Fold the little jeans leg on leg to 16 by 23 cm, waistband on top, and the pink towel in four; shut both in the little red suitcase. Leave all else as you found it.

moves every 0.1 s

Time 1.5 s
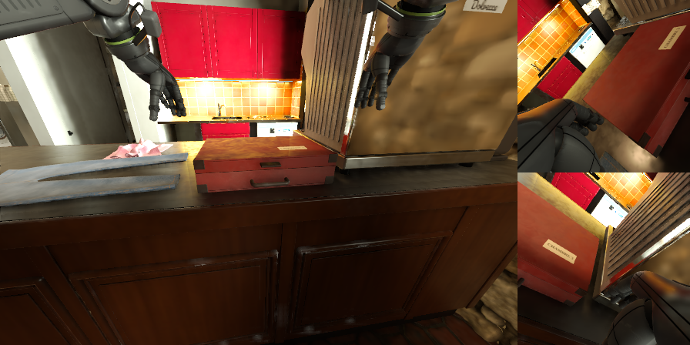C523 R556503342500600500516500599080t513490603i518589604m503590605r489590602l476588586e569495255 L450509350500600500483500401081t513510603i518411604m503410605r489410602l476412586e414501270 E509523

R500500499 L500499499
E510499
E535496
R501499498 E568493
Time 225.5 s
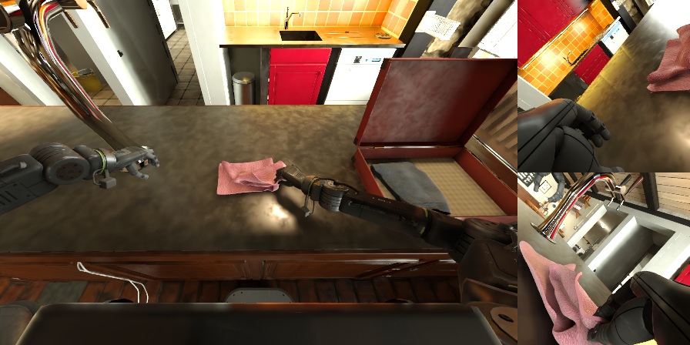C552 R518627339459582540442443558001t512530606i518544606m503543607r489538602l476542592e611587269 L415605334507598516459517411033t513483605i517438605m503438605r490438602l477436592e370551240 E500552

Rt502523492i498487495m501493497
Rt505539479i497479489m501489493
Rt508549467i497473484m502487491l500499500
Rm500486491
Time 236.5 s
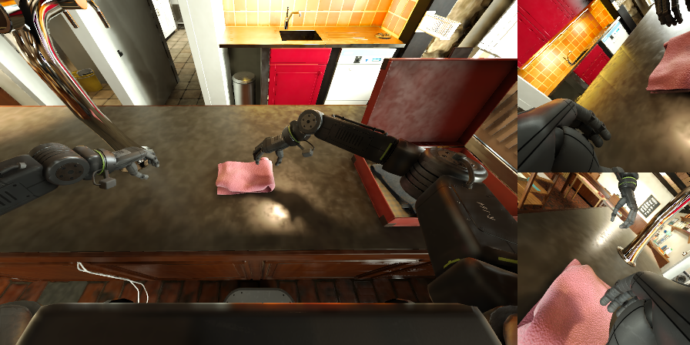C552 R508614349486599501401486504055t513505604i517573605m503573605r490573602l477575591e590569298 L415605334507598516459517411033t513483605i517438605m503438605r490438602l477436592e371551240 E500552

hold
hold
hold
R503502498500500501500t500504500i500497500m500497500r500497500l500496500
R505504498500499502500t500507500m500499500
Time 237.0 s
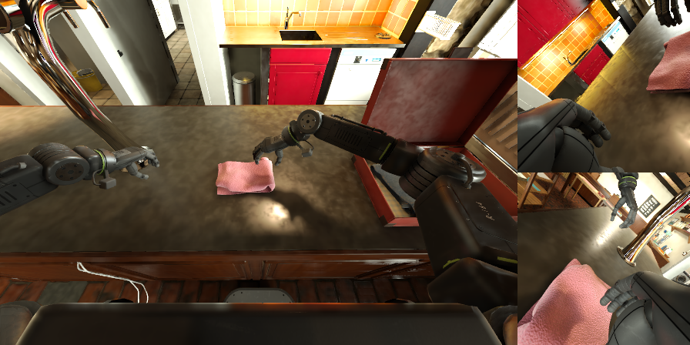C552 R508614349486599501401486504055t513506604i517573605m503573605r490573602l477575591e590569298 L415605334507598516459517411033t513483605i517438605m503438605r490438602l477436592e371551240 E500552

R507509498500499504500t501519499i500490500m500495500
R509512498500499505500t500504500i500498500m500499500
R509514498500500505500t500496500m500499500
R509514498500500505500
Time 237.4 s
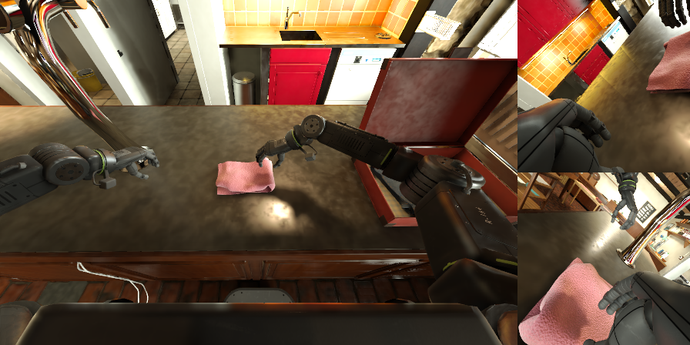C552 R510618349481598500402481503041t513515604i517568605m504570605r490571602l477571591e591573296 L415605334507598516459517411033t513483605i517438605m503438605r490438602l477436592e371551240 E500552

R507515498501500505500
R506515498500499505500
R504515498501499504500
R502515498500499503500
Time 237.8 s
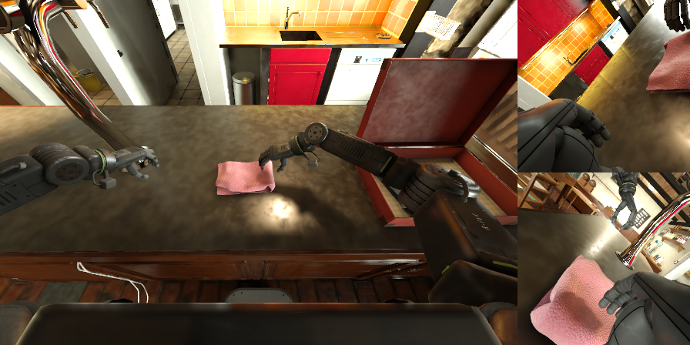C552 R512623349476597501403476502048t513509604i517569605m504570605r490571602l477571591e592577294 L415605334507598516459517411033t513483605i517438605m503438605r490438602l477436592e371551240 E500552

R501516498500500502500
R501515499
R501516499
R500515499
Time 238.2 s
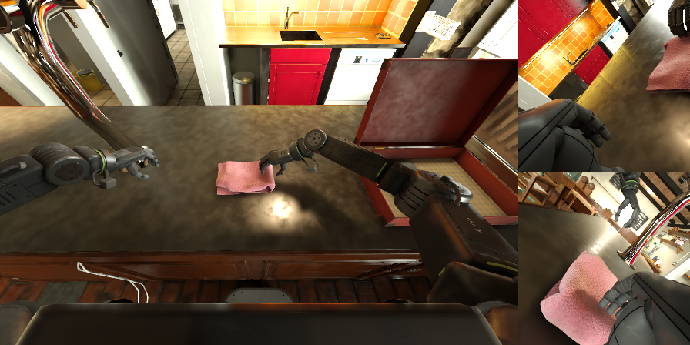C552 R512629349474597500403474502048t513509604i517569605m504570605r490571602l477571591e591581293 L415605334507598516459517411033t513483605i517438605m503438605r490438602l477436592e371551240 E500552

R499514499
R499512499
R499509499
R500507499e497501501
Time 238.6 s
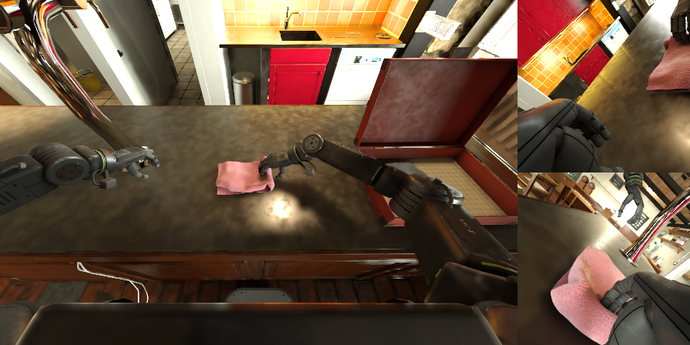C552 R511633349474597500403474502048t513509604i517569605m504570605r490571602l477571591e589583293 L415605334507598516459517411033t513483605i517438605m503438605r490438602l477436592e371551240 E500552

Re498499502
Rr500499500
hold
Rr499499501
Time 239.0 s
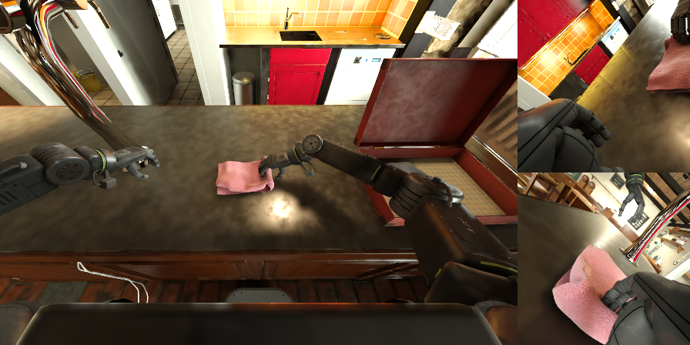C552 R511634349474597501403474502047t513510604i517569605m504570605r490570602l477571591e589582294 L415605334507598516459518411033t513483605i517438605m503438605r490438602l477436592e371551240 E500552

Rt500499501
R500503499t500503500i501497500m500497500r500497500l500496500
R499503499t500505500i500495500m500495500r500495500l500494500
R498503499i500495500r500495500l500494500
R497503499t500505500i500495500m500495500r500495500l500494500
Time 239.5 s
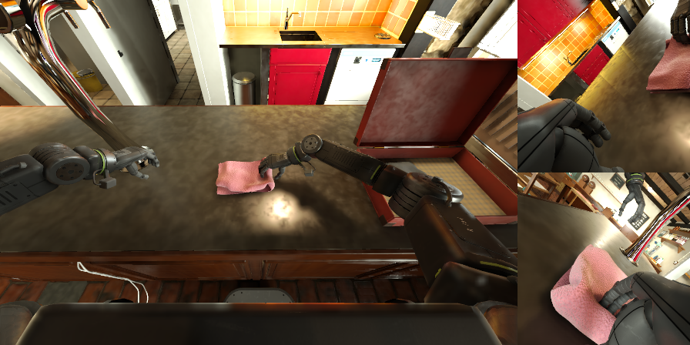C552 R511634349474597501403474502041t513512604i518566605m504567605r489565602l476566591e589582294 L415605334507598516459518411033t513483605i517438605m503438605r490438602l477436592e370551240 E500552

R497502498t500504500i500495500m500495500r500495500l500494500
R497502498t500504500i500495500r500495500l500494500
R497501498t500504500i500495500m500496500r500495500l500494500
R497501499t500504500i500495500m500496500r500495500l500494500
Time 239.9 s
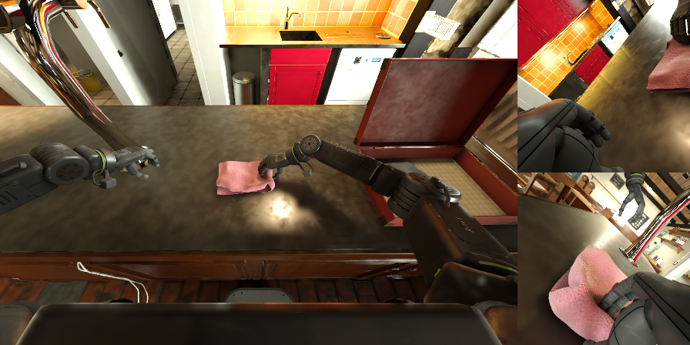C552 R509634349474597501403474502032t513517604i518561605m504562605r489560602l476559591e588583294 L415605334507598516459518411033t513483605i517438605m503438605r490438602l477436592e371551240 E500552

R497501499i500495500m500496500r500495500l501495500
R497501499t500504500i500495500m500496500r500495500l501495500
R497501498t500504500i500495500m500496501r500495500l500495500
R497501498t500505500i500495500m500496501r500495500l500496500
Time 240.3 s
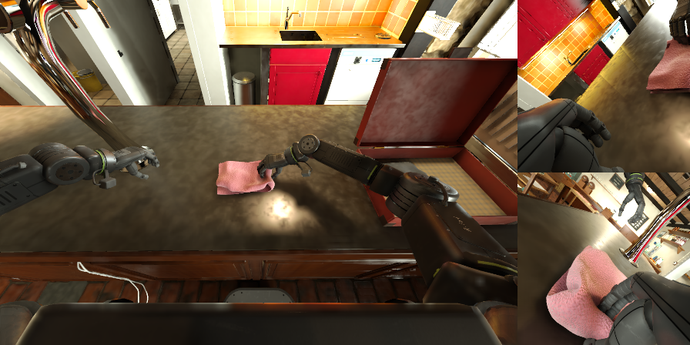C552 R508634349474597501404474502026t513518605i518557606m504557605r489555602l477552591e587583294 L415605334507598516459518411033t513483605i517438605m503438605r490438602l477436592e371551240 E500552

R497501499t500505500i500494500m500496500r500494500l500496500
R498501499t500506500i500494500m500495500r500494500l500495500
R498502499t501502500i500493500m500495500r500494500
R497502498i500492499m500495500r500493499l500495500
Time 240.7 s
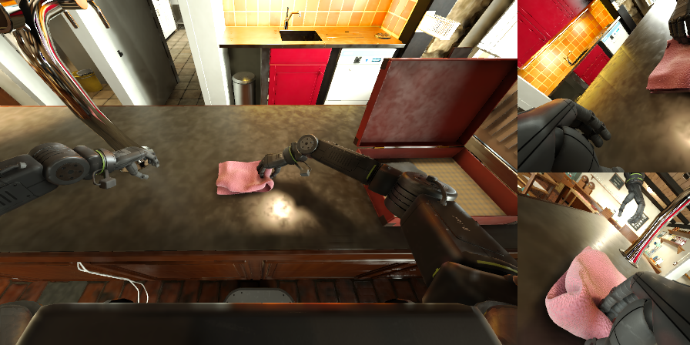C552 R507634349474597501404474502022t511518605i518553606m504553606r489549603l477547592e587583295 L415605334507598516459518411033t513483605i517438605m503438605r490438602l477436592e371551240 E500552

R497502498i500491499m500494500r500493499l500495500
Ri500491499m500494500r501493499l500495500
Ri500491499m500494500r501493499l500496500
Ri500497498m500494499r501494499
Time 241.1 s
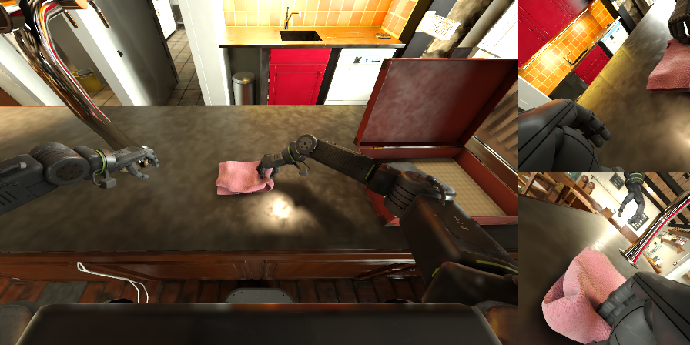C552 R506633349474597501403474502021t511514605i518547607m504548606r489543603l476541592e587583295 L415605334507598516459518411033t513483605i517438605m503438605r490438602l477436592e371551240 E500552

Rm500493499
Rt502510499i499495499m500498499
Rt503527494i498485496m500494497
Rt506542484i498477490m500490494
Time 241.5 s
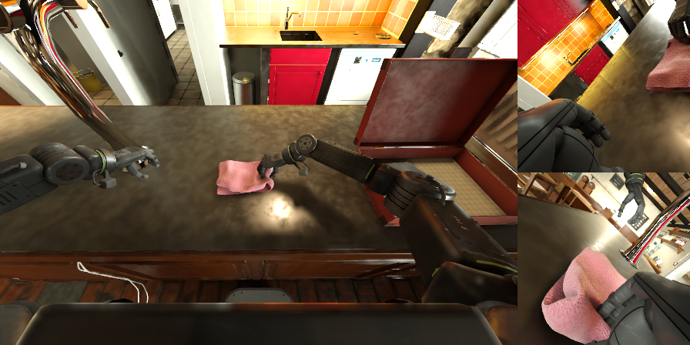C552 R506633349474597501403474502017t510516605i517546607m504546606r489541603l476540592e587583295 L415605334507598516459518411033t513483605i517438605m503438605r490438602l477436592e371551240 E500552

Rt508550474i497471484m501486492
Rm501487493
Rr501493497
R501502498t511545475i497474485m502487494
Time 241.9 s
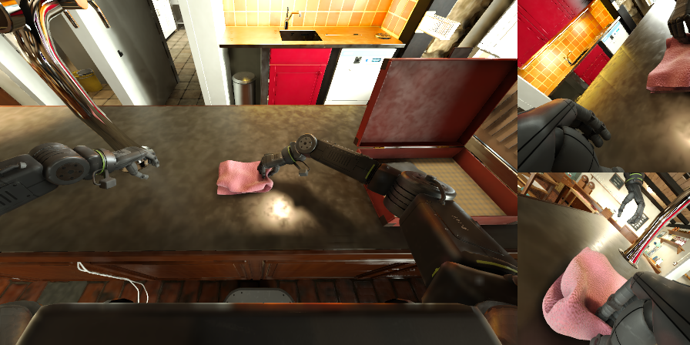C552 R506633349474597501404474502007t507523604i518542605m503543604r489541603l476540592e587583295 L415605334507598516459518411033t513483605i517438605m503438605r490438602l477436592e371551240 E500552

R501498498
R501493498500500498500t511545474i496474484r502493496
R500486498t511546474m500486493
R500481499500500497500
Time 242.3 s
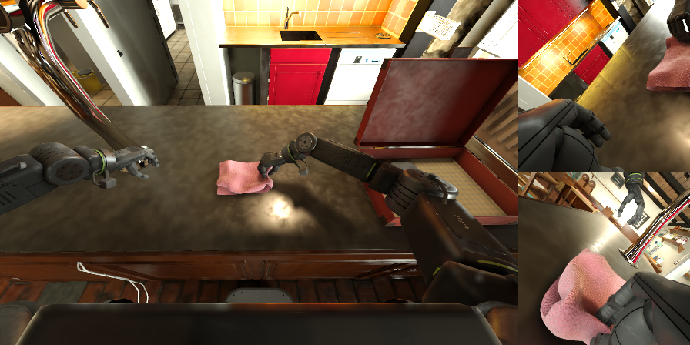C552 R506631349475597501403475502006t507523604i518540605m504542605r489540603l476540592e587581295 L415605334507598516459517411033t513483605i517438605m503438605r490438602l477436592e371551240 E500552

R499477499500500497500
R498477498m501485492
R496476498500501498500
R495477498e500484506
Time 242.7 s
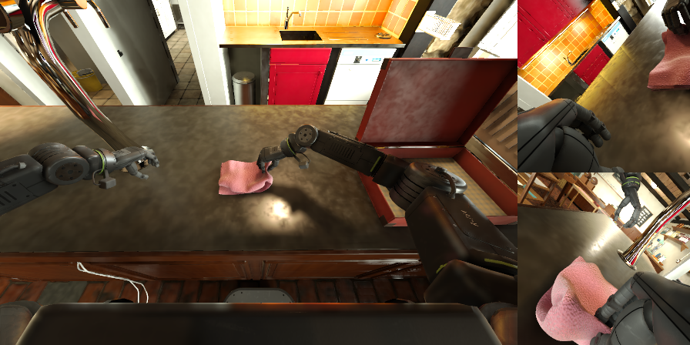C552 R505624348478598501402478502005t507523604i518540605m503542606r489540603l476540592e588577297 L415605334507598516459518411033t513483605i517438605m503438605r490438602l477436592e371551240 E500552

R494477498500501498500t512547474
R493477497499501498500
R492478496
R492479496500501499500t512547473
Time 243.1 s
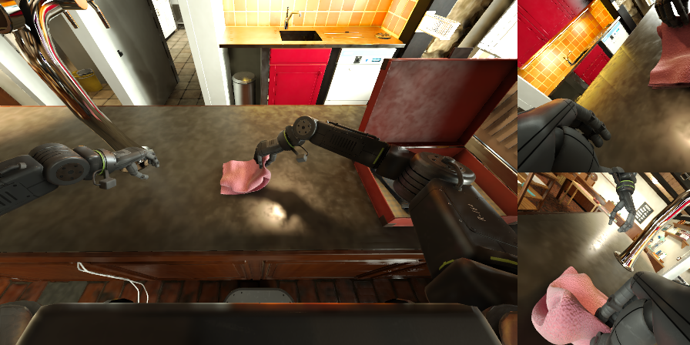C552 R503616348481598501402481504005t507523604i518541605m503542606r489540603l476540592e588571299 L415605334507598516459517411033t513483605i517438605m503438605r490438602l477436592e371551240 E500552

R492481496500501499500
R493484497500501499500
R494488497500501499500
R496491498
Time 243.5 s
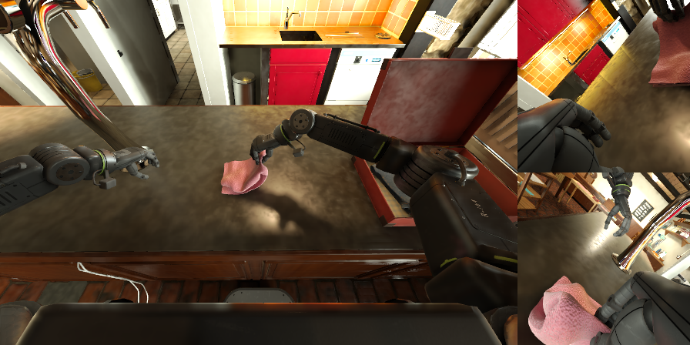C552 R500610347482598501402482505005t507523604i518541605m503542606r489540603l476540592e587568300 L415605334507598516459517411033t513483605i517438605m503438605r490438602l477436592e371551240 E500552

hold
hold
hold
hold
R499494498500501500500
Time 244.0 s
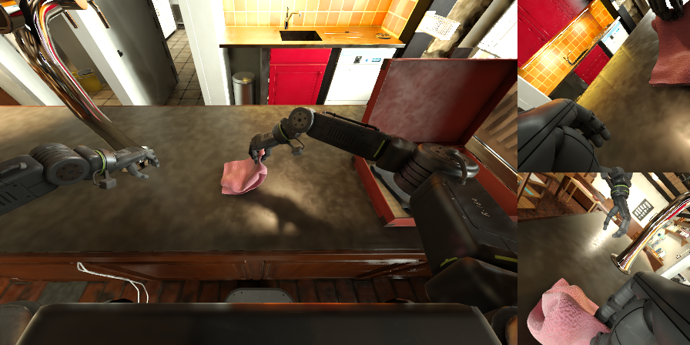C552 R499609347482598501402482505005t507523604i518541605m503542606r489540603l476540592e587568300 L415605334507598516459517411033t513483605i517438605m503438605r490438602l477436592e371551240 E500552

R496487498
R494478497500503500500
R493472496500504500500
R494468495500505500500
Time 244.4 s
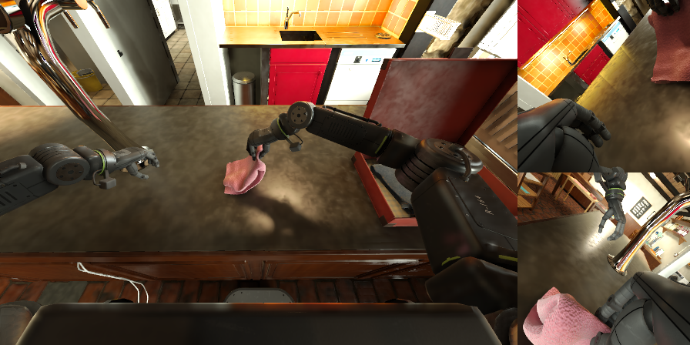C552 R497603347483598501402483508005t507523604i518541605m503542606r489540603l476540592e586565301 L415605334507598516459517411033t513483605i517438605m503438605r490438602l477436592e371551240 E500552

R496467495500505500500e501480503
R498467494500504500500e502480502
R499469494500504500500e503479501
R500469494500505501500e505482499
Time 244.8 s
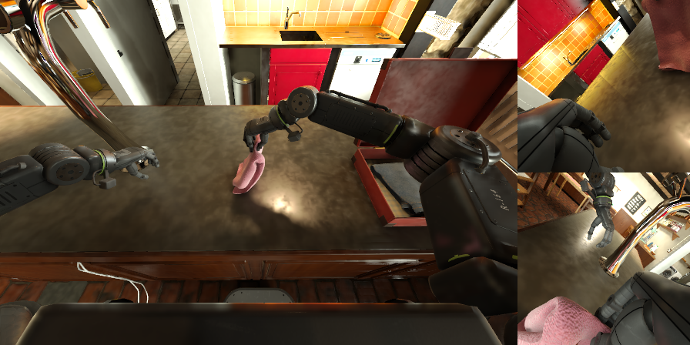C552 R496592345483599502402483513005t507523604i518541605m503542606r489540603l476540592e587558302 L415605334507598516459517411033t513483605i517438605m503438605r490438602l477436592e371551240 E500552

R501470493500506501500
R503471492500508501500
R506471492501510501500
R510472491500512501500
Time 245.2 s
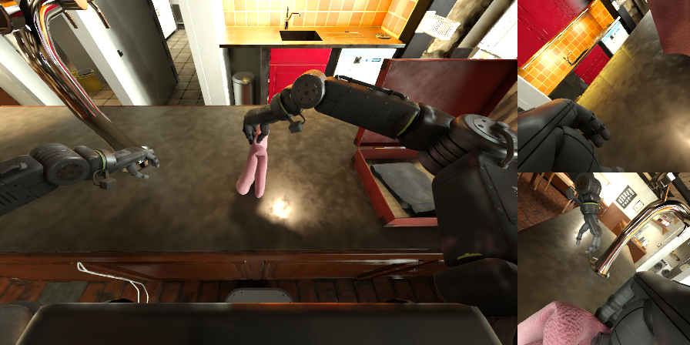C552 R496583343482598504404482522005t506524604i518541605m503542606r489541603l476540592e590552301 L415606334507598516459517411033t513483605i517438605m503438605r490438602l477436592e371551240 E500552

R514472491500512501500
R518473490500512501500
R521475490501512502500
R521477490501511502500
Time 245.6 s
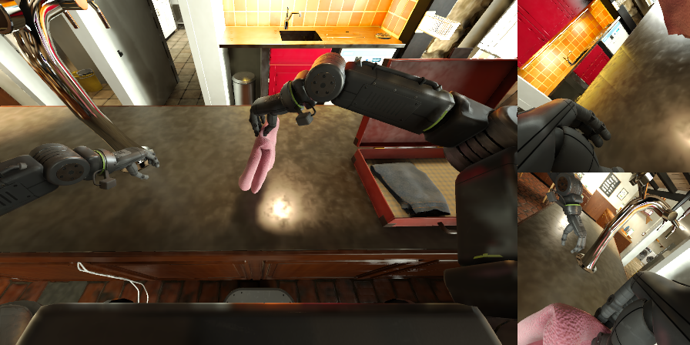C552 R501573341482598507409480536005t505524604i518540605m503542606r489541603l476540592e596546297 L415606334507598516459518411033t513483605i517438605m503438605r490438602l477436592e371551240 E500552

R520480491500510501500
R517485492500507501500m502485491
R513489494500505500500
R508494496500503500500
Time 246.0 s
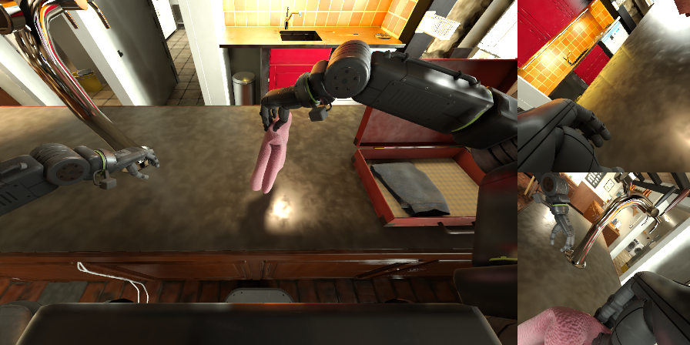C552 R506568339481598510413479544005t505524604i518540605m503542606r489541603l476540592e602544292 L415606334507598516459518411033t513483605i517438605m503438605r490438602l477436592e370551240 E500552

hold
hold
R501499498
hold
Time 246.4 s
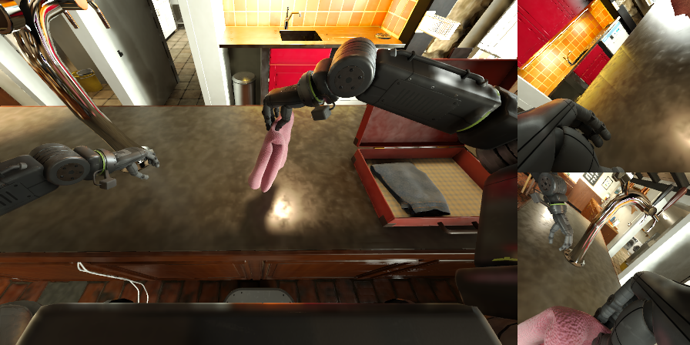C552 R508567338482598510414479546005t505524604i518540605m503542606r489541603l476540592e602543292 L415606334507598516459517411033t513483605i517438605m503438605r490438602l477436592e371551240 E500552

hold
hold
hold
hold
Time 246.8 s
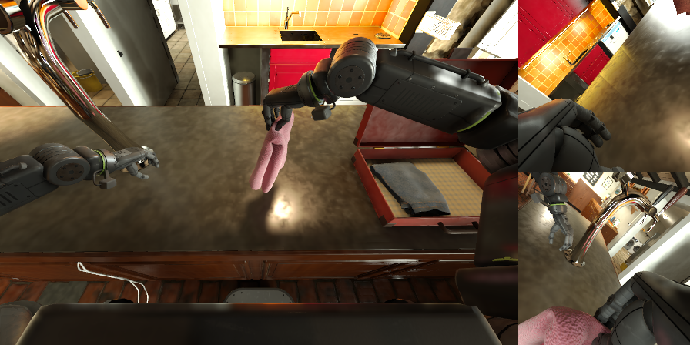C552 R508567338482598510414479546005t505524604i518540605m503542606r489541603l476540592e602543292 L415606334507598516459517411033t513483605i517438605m503438605r490438602l477436592e371551240 E500552

hold
R501499499
hold
hold
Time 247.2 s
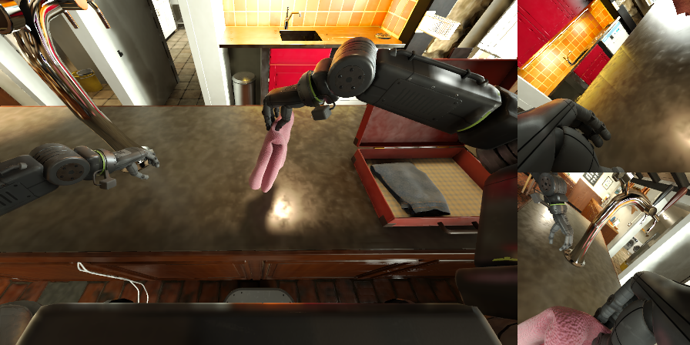C552 R508567338482598510414479546005t505524604i518540605m503542606r489541603l476540592e602543292 L415606334507598516459517411033t513483605i517438605m503438605r490438602l477436592e371551240 E500552

hold
hold
hold
hold
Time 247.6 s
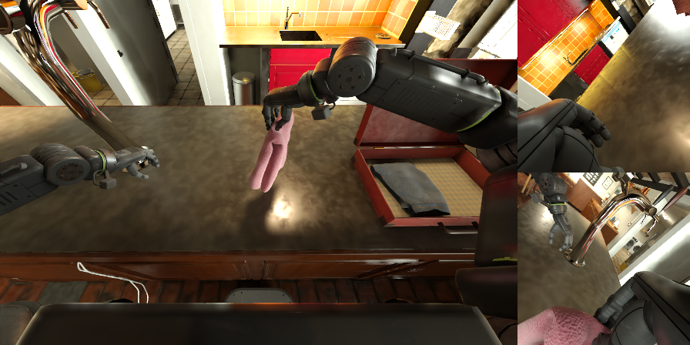C552 R508567338482598510414479546005t505524604i518540605m503542606r489541603l476540592e602543292 L415606334507598516459517411033t513483605i517438605m503438605r490438602l477436592e371551240 E500552

hold
hold
hold
hold
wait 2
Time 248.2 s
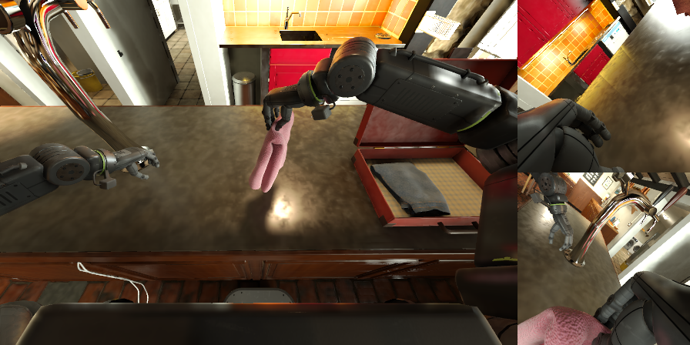C552 R508567338482598510414479546005t505524604i518540605m503542606r489541603l476540592e602543292 L415606334507598516459517411033t513483605i517438605m503438605r490438602l477436592e371551240 E500552

R504498499500503500500
R507496499500505500500e505494495
R511493500501509501500
R515491500501511501500
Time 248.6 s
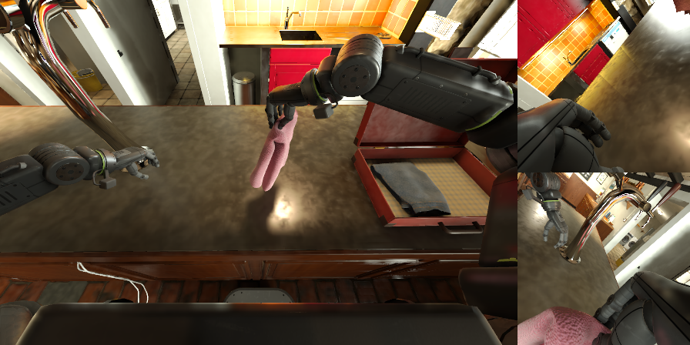C552 R510566338482598511417479552004t505524604i518540605m503542606r489541603l476540592e604541290 L415605334507598516459517411033t513483605i517438605m503438605r490438602l477436592e371551240 E500552

R517490501501513501500
R518490501500513501500i496476485
R518491502500513500500
R519491502501513500500
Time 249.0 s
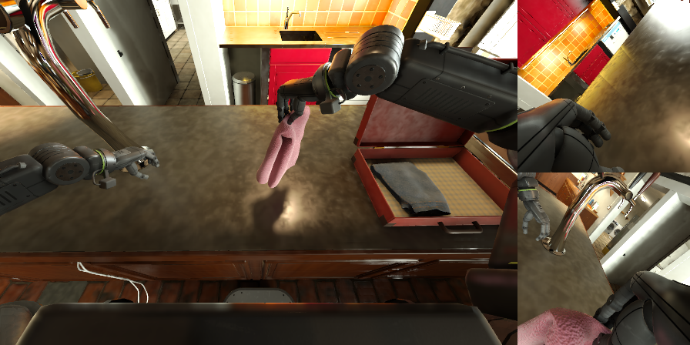C552 R515563339483597514425478562004t504524604i518540605m503542606r489541603l476540592e607540287 L415605334507598516459517411033t513483605i517438605m503438605r490438602l477436592e370551240 E500552

R519492502501513500500
R520492502501514501500
R520492502501514501500
R520493502501514501500
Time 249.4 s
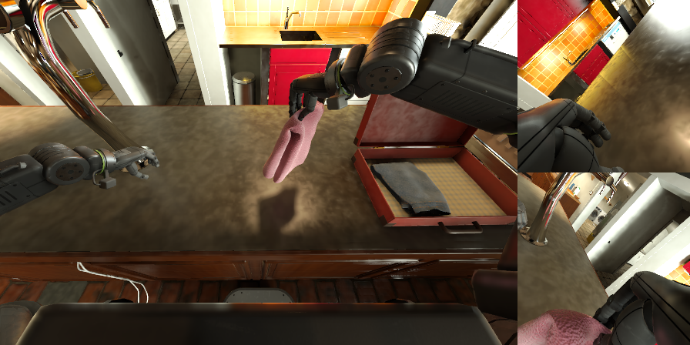C552 R522560340485597518436477573004t504524604i518540605m503542606r488541603l476540592e610538283 L415605334507598516459517411033t513483605i517438605m503438605r490438602l477436592e371551240 E500552

R520494503500513500500
R521494503500513500500
R521495503501513500500
R522495503501514500500
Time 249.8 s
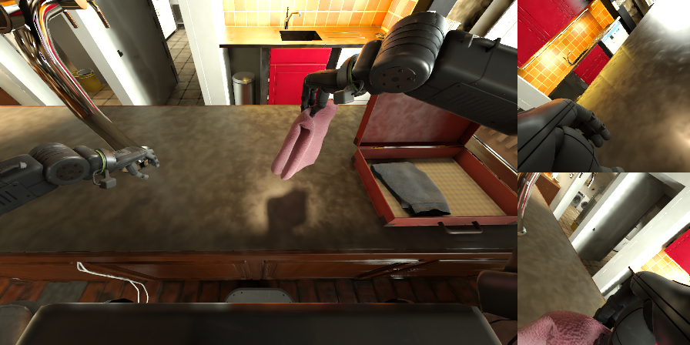C552 R529558342487597521448476582004t503524604i518539605m503542606r488541603l476541592e612538280 L415605334507598516459517411033t513483605i517438605m503438605r490438602l477436592e371551240 E500552

R522496503501514500500
R522496503501514500500
R522496503502513500500e506497491
R522496503502513500500
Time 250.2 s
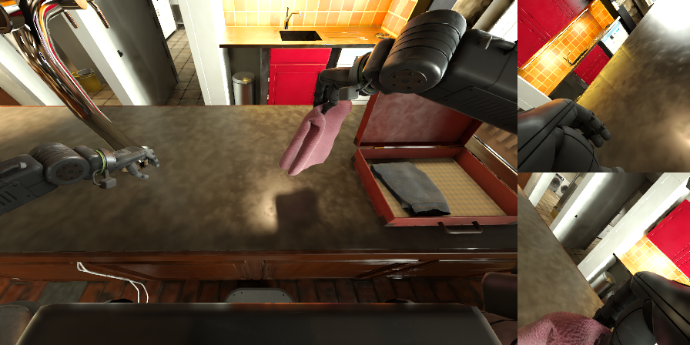C552 R537557344491597524464474590004t503524604i518539604m503542606r488542603l477541592e614538277 L415605334507598516459517411033t513483605i517438605m503438605r490438602l477436592e370551240 E500552

R524496504501513500500
R524496505501513501500
R525497505501514501500
R525498505502514500500
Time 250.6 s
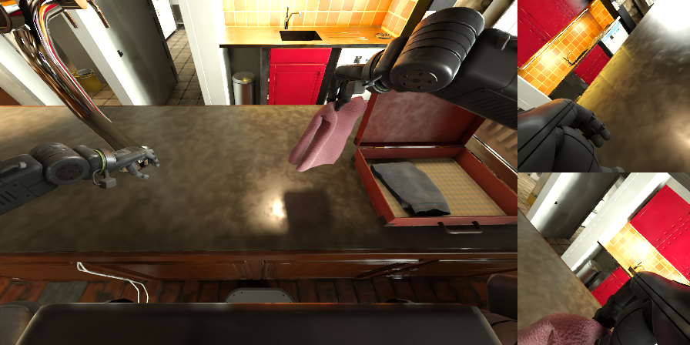C552 R545556346494596527479473594003t502524603i518538604m503542606r488542603l477541592e616538274 L415605334507598516459517411033t513483605i517438605m503438605r490438602l477436592e370551240 E500552

R525498505501514500500
R525498505501513500500
R523498505501512500500
R520498504501511500500
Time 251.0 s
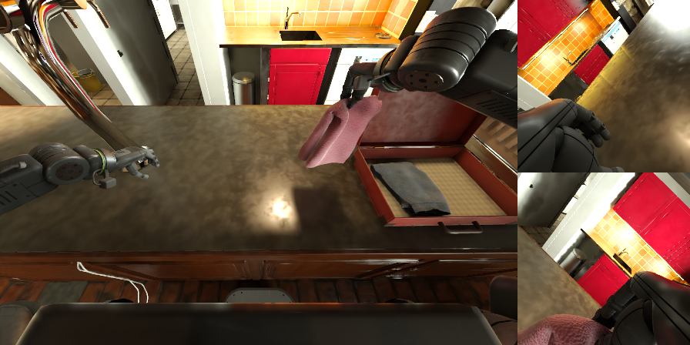C552 R554556348498596528493472596003t502524603i518538604m503542606r488542603l477541592e618538272 L415605334507598516459517411033t513483605i517438605m503438605r490438602l477436592e370551240 E500552

R516499503501508500500
R512499502501506500500
Rt517546474
R504499499
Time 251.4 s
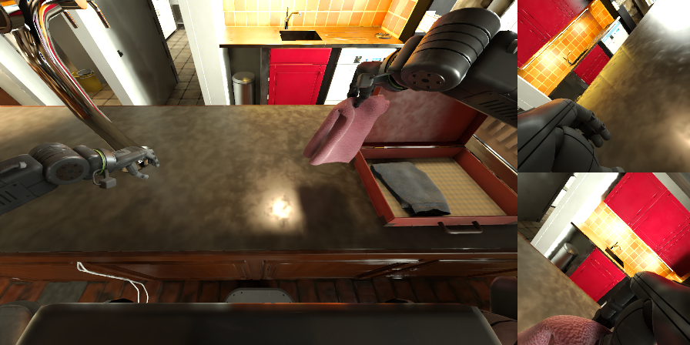C552 R557555349500596529500471596003t501524603i518538604m503542606r488542603l477541592e618539271 L415605334507598516459517411033t513483605i517438605m503438605r490438602l477436592e370551240 E500552

R502500499500501499500
hold
hold
hold
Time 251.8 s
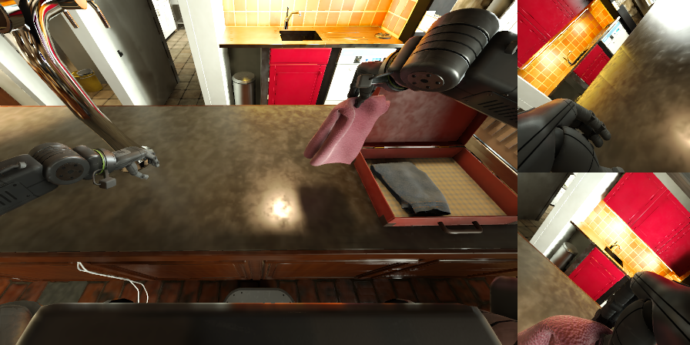C552 R558556349501596529500471596003t501524603i518538604m503542606r488542603l477541592e618539271 L415605334507598516459517411033t513483605i517438605m503438605r490438602l477436592e370551240 E500552

hold
hold
hold
B499495500
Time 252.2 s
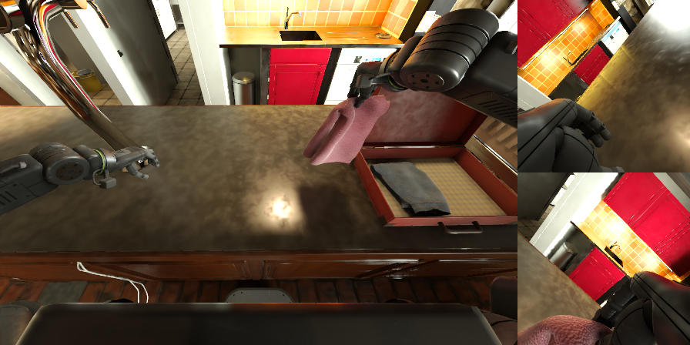C552 R558556349501596529500471596003t501524603i518538604m503542606r488542603l477541592e618539271 L415605334507598516459517411033t513483605i517438605m503438605r490438602l477436592e370551240 E500552

B497487500
R502499498 B494477500
B492467500
B490458500
